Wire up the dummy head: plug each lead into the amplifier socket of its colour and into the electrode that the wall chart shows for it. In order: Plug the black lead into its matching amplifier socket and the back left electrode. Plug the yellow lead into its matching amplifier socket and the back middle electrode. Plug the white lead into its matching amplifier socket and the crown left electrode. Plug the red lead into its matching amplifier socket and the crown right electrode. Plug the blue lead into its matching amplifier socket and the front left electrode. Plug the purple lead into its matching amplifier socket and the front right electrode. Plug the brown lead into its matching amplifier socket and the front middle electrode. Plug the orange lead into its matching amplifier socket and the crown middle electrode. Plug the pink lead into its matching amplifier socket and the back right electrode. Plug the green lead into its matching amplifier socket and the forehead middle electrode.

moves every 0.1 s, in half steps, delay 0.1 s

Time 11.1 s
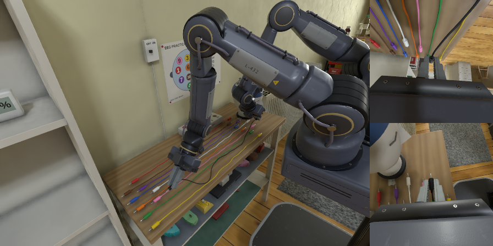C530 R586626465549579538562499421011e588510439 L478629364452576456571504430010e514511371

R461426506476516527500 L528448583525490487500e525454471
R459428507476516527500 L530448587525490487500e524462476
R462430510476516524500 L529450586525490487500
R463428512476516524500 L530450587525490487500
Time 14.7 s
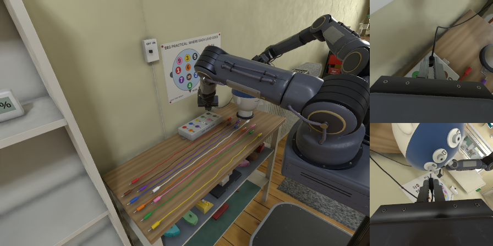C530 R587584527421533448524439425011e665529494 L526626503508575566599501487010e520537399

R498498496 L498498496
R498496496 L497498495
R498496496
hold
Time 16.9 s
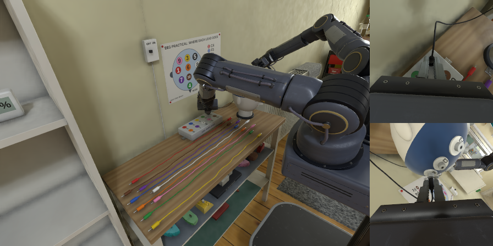C530 R585587523420532450524441423011e667529494 L525631503509573567599500488010e519542399

hold
R499504492 L501504496
R498498496 L501498496
L501496496
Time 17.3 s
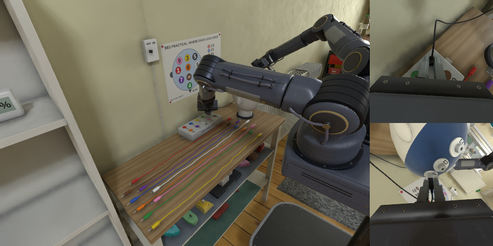C530 R585588523420532449525440424011e667529494 L525632503509573567599500488010e519543399

R500496497
L501496496
hold
R500496497500500500510 L501496496500500500510
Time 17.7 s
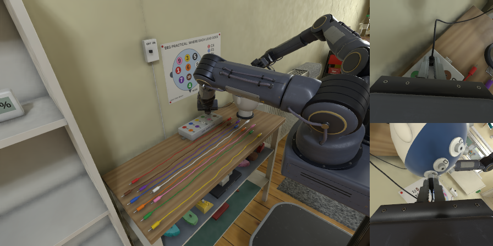C530 R585588523421533448525440424011e666529494 L525632503509574567599500487010e519542399

R500496497500500500507 L501496496500500500507
hold
hold
hold
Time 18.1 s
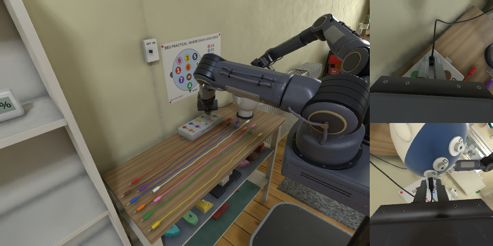C530 R585587523421533448525440424021e666529494 L525632503508574567599500488013e519542400

R500500497
L500498497
R507494504 L499490492
R518486510 L499480486
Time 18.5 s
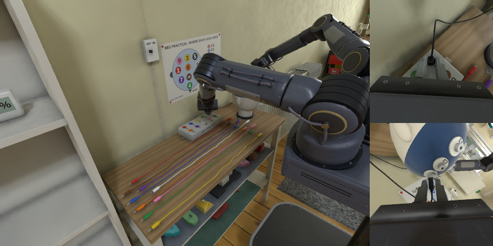C530 R585588523421533448525440424018e666529494 L525631503509574567599500487017e519542399

R529474515501500498500 L495466475
R538464517504498495500 L495456464497500500500
R542456510508494491500 L491456452492504503500
R541450499515492486500 L488460444489506506500
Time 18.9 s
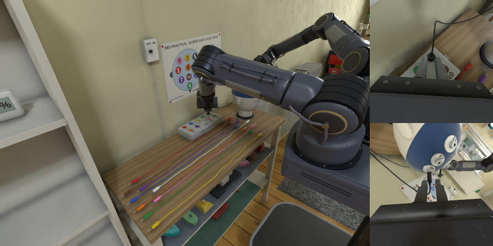C530 R591583526422535448524440423018e667527493 L525625498508575566599500488017e518534396

R536448481519488482500 L486468434484506510500
R535444466521484476500 L481474425478508510500e498452466
R531440455522484474500 L477484419477510512500e495462464
R526438446524484476500 L473492413475510513500
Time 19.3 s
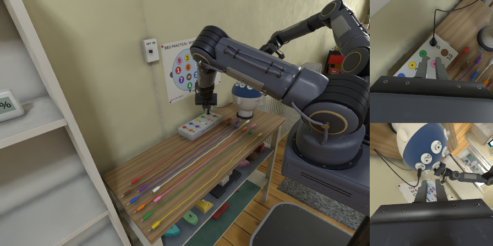C530 R599572524432551447523447418018e669514487 L521618484506582556598504483017e518522389

R521440439523484477500 L474496408475510513500
R518446436521484476500 L472498407474510512500
R510456434522484474500 L471500406474510512500
R503470433522484474500 L471502406477508512500
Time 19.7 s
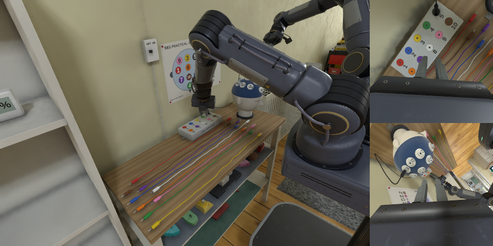C530 R604559511449571451525458413018e669495473 L515617465502592540596510474017e518513381

R493486432522484474500 L469502404477508512500
R484502433524484476500 L469502404475510513500
R475518431523484477500 L469504404475510513500
R470532431521484476500 L468504403475510513500
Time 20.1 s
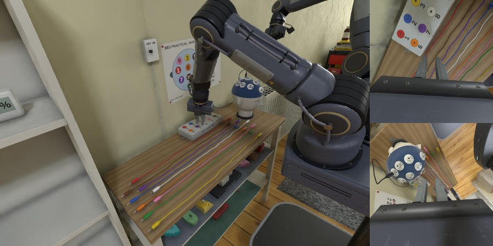C530 R603556497470587460528468409018e668484461 L509617444495597523593513465017e519506374

R464540434522486474500 L468504406475508513500
R460544433524486476500 L468506406475508513500
R459546432523484477500 L468506406475510513500e503490484
R459550432522484474500 L468506403475510513500
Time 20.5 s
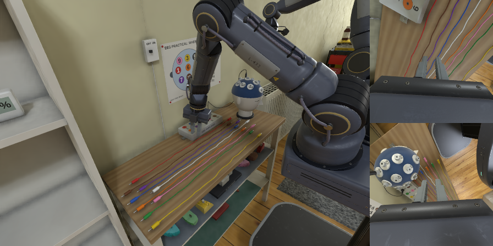C530 R595565483491596474533478408018e662481457 L502619424487599505589514456017e521501370

R462550435522486474500 L468506406475508513500
R462550435523484477500 L468506409475508513500
R463554436523484477500 L468506406474510512500
R465558440524484476500 L468508403474510512500
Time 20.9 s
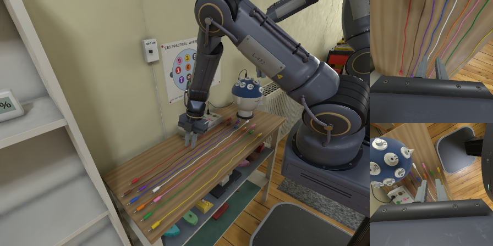C530 R586576468511599491541487410018e648483459 L494620403477597489584514448017e522499367

R471560445524484476500 L468508406475508513500
R477566448523484477500 L468508406474510515500
R485570453521486476500 L468508409475510513500
R490576457522486474500 L468510409475508513500
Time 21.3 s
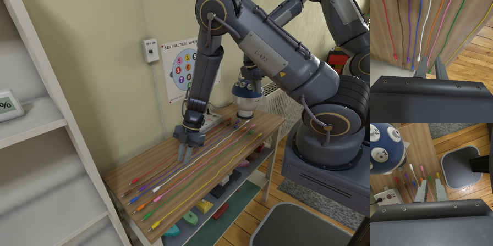C530 R579590456529595510550494414018e626488457 L487622382467590473579511439017e522499368

R493580462523484477500 L470512410475508513500e485520511
R496580465523484477500 L470512413475510513500e481526510
R499580467523486477500 L470512416475510513500
R501584469523484477500 L470514418475510513500
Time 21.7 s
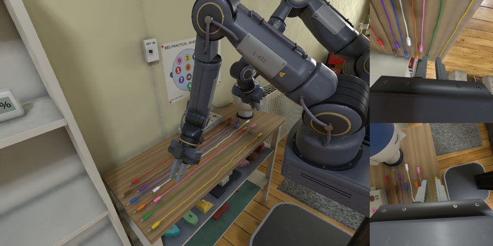C530 R577607448544585530559498419018e602500449 L480625363456581460573506432017e520502370

R501578474520486480500 L472516428480508511500
R504576477516488482500 L476520434484506510500
R508570485511492488500 L481524449489504506500
R508558494508496494500 L488526465493502505500
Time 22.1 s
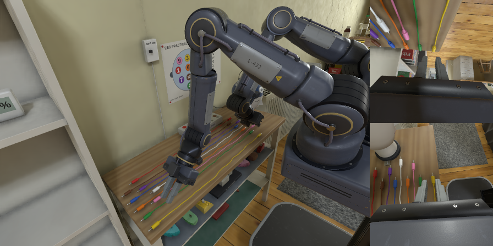C530 R577625442553570547567499426018e583518436 L473629346447570451568501427017e514511372

R508542499 L492522479
R506522502500498500500 L494516492
R506510502 L500508497
hold
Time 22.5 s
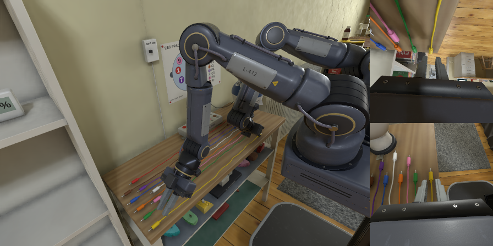C530 R578634441554567551569500427018e579527433 L470635341446567450568500427017e511517372

hold
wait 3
R503500503 L504496501
L506496502
hold
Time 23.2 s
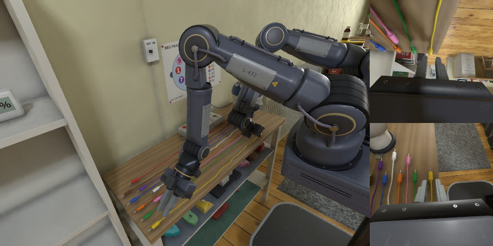C530 R578635442554567551569500427018e579527433 L470635341446567450568500427017e511518372

hold
R503498500
R504500501 L500500497
R512512511500504500500 L489510491
R521524521 L478522483
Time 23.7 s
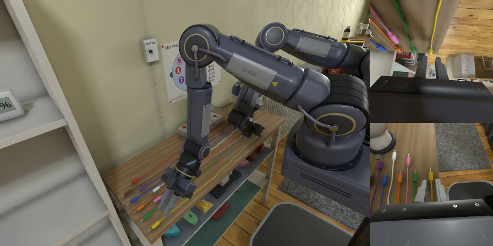C530 R579635442554567551569500427018e579527433 L470635341446567450568500427017e511518372

R526530525502502501500 L476530479500502500500
R527528524 L477530477
R521520516 L483520483
R512510508 L492508491
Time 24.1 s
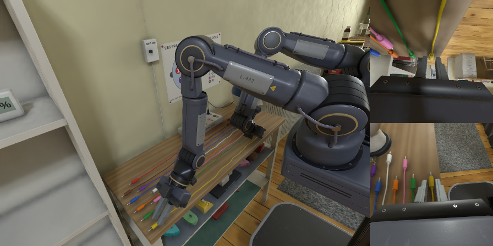C530 R584641447555567550567500426018e578531436 L465641337445567450567500426017e507524370

R507504504 L500502497
hold
hold
R502498501500500500482 L503498500502500501482
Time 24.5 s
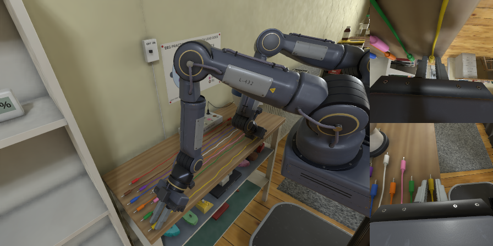C530 R585643448555567550567500426018e578532437 L464643336445567450567500426017e507526370

hold
hold
hold
R501500498
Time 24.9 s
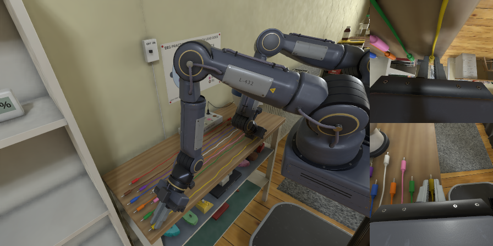C530 R585643448555567550567500426011e578532437 L464643336445567450567501426011e506526369

hold
hold
hold
R500490497 L503488503
R498478496499502502500 L508476507
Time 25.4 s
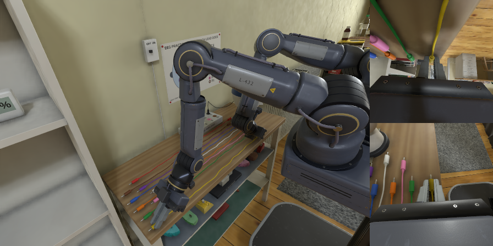C530 R585643448555567550567500426010e578532437 L464643336445567450567500426010e506526369

R497458492496504505500 L514458520504498498500
R492442488493504508500 L517446536510496495500
R489428482489508512500 L522440554516492490500
R490422481487512515500 L524440566523490488500
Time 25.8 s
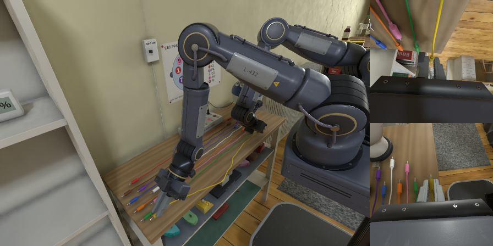C530 R583633446553571546565500424010e581524438 L466633342448571453569502427010e510517369

R492418482484514518500 L525442580527490487500
R490414484483514520500e568424541 L526444589527490484500
R489414491482514521500 L526444595527488484500
R492418501482516521500 L525444596529488485500
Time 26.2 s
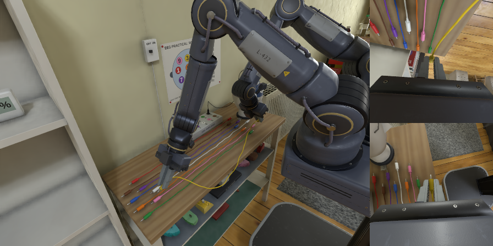C530 R580614442546583532557500418010e594506445 L471621360459584465575508434010e519501365

R492426515482516521500 L526446595527490487500
R492432530483514520500 L525450596527490487500
R492434546482514521500 L525454602529488485500
R493442557482514521500 L525460599527488484500
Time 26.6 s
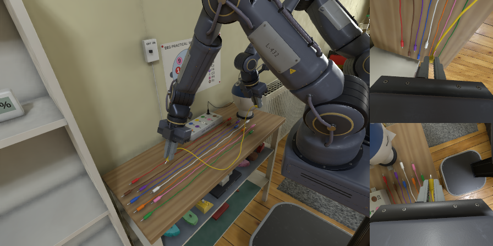C530 R578598447535593515548496412010e612493453 L477610381471594481581513443010e525493358

R492446567483514520500 L525470602527490484500
R491444574482516521500 L526480607529490485500
R492448573482516521500 L526494607529490485500
R492448573483514520500 L526502610529488485500
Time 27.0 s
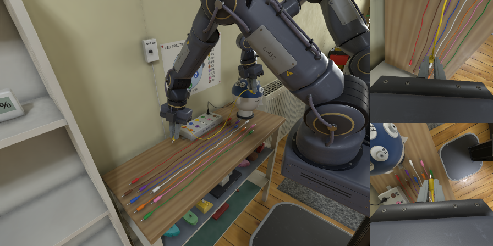C530 R576586461520598498539490408010e629488460 L482604404483598499587514453010e524493356

R491446577483514520500 L525508615529488485500
R491446577483514522500 L525510615529490485500
R492446576483514522500 L525510615527490487500
R491448574482514521500 L525510612529488488500
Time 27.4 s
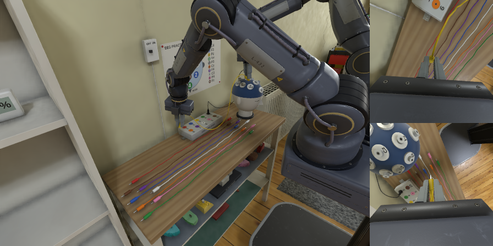C530 R573575478504599484531484406010e640488465 L487606429493598518592513463010e520499362

R491454574482516521500 L525512612530488487500
R491462577482516521500 L526512613529490485500
R492476576484514521500 L527512609529490485500
R494490574484514521500 L530514606530488487500
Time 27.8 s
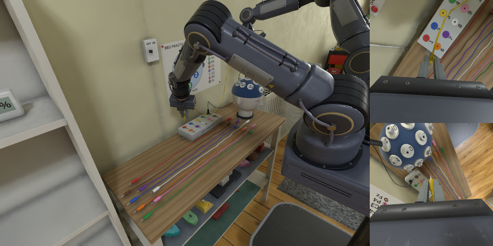C530 R571566495486595471523475406010e645493471 L492609454501592538596510473010e515509370

R498506572482514521500 L534520598530488487500
R499522568482514521500 L539526592527490487500
R501534559486514519500 L542532579526490488500
R503540551488512516500 L544538565523492488500
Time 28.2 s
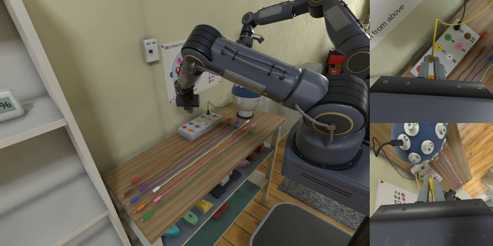C530 R570568511468586461518465408010e646502480 L500614476507582557598504483010e512521378

R507542535491508511500 L536542547518494492500
R508540518495504506500 L526544531511496496500
R507530504 L515536513507498498500
R507518495 L507524504
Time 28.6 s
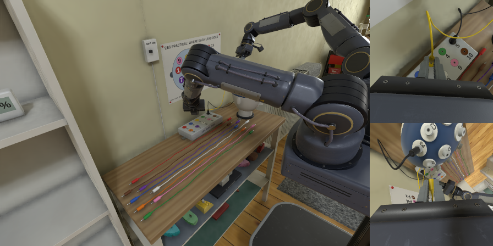C530 R571577518460581458516461409010e647511486 L507624486508575566599500487010e510532383

R502508494
hold
R501498498
hold
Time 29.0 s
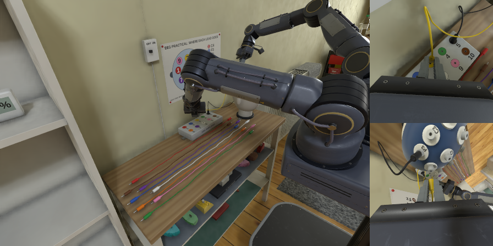C530 R572579518460582458516461409010e648512487 L507626486509574567599500488010e510536384

hold
hold
R501498496 L500500497
R500498494 L500500494
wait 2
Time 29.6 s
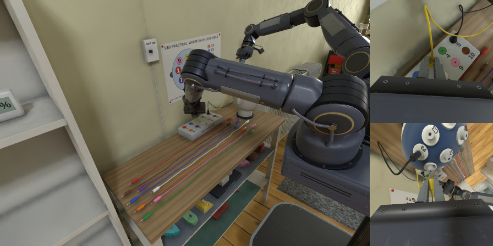C530 R572579517460582458516461409010e648512486 L507626485509574567599500488010e510536384

hold
R503502497 L500502500
R504506495500502503500 L499506502
R505510494 L500512500
R507512492 L501514498
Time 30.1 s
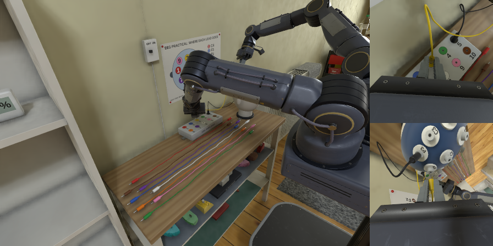C530 R572580517459581458516461409010e649512486 L507627486509574567599500488010e509536384

R505510494 L501514498
R504508495 L501510498
hold
hold
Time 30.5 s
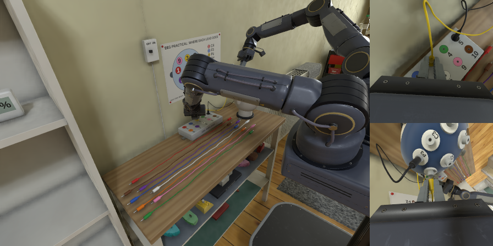C530 R573582516458581459516462409010e650512487 L507630486508574567599500488010e509539384

hold
R504506495 L501508498
R505510494 L501512498
R507514492 L501516498
R508514491 L500516497
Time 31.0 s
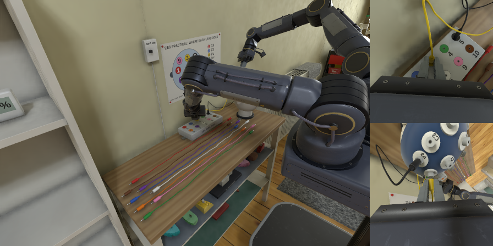C530 R573583516458581459516462409010e650512487 L507631486509574567599500488010e509540384

R508516491 L501520496
R511518491498498496500 L501522496
hold
R507512492
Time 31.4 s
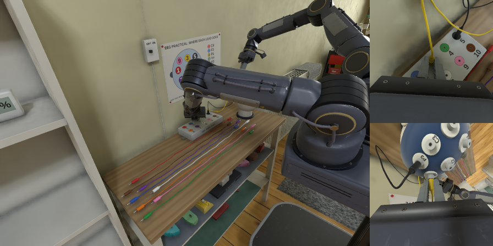C530 R574584515457581459516462409010e651512487 L507632486509573568599500487010e508542384

R504504495 L500506497
R500498497 L501498498
R501496498
R501496498
